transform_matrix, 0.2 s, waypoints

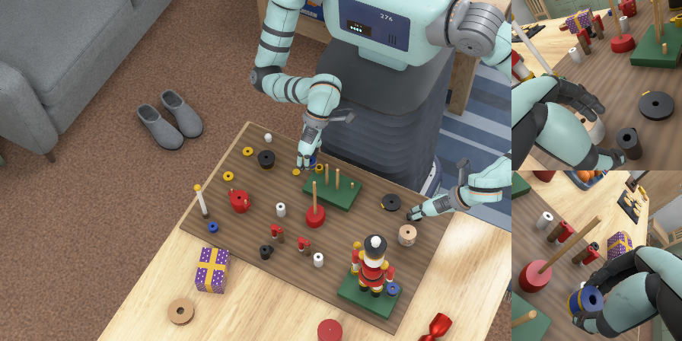R 394 -39 165, 0 0 -100, 100 -8 0, 22, tips 13 21 104, 20 55 106, 6 55 105. L 349 265 87, -22 -31 -93, -81 58 0, 43, tips 13 -11 104, 20 -67 105, 5 -68 105. Base. Camera 1242 452 1755, -41 -32 -85, -50 86 -9
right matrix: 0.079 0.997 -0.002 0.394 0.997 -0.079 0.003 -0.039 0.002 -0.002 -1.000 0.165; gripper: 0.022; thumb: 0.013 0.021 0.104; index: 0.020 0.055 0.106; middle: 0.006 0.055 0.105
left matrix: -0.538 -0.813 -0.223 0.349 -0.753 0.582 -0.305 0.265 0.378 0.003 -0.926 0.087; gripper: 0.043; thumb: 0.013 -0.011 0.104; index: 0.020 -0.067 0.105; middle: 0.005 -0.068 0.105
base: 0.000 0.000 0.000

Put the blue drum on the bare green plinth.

right matrix: 0.036 0.999 -0.010 0.368 0.999 -0.036 0.004 0.014 0.004 -0.011 -1.000 0.174; gripper: 0.008; thumb: 0.014 0.032 0.101; index: 0.019 0.050 0.104; middle: 0.005 0.051 0.104
left matrix: -0.538 -0.813 -0.222 0.348 -0.753 0.582 -0.306 0.265 0.378 0.003 -0.926 0.086; gripper: 0.044
base: 0.001 0.000 0.000
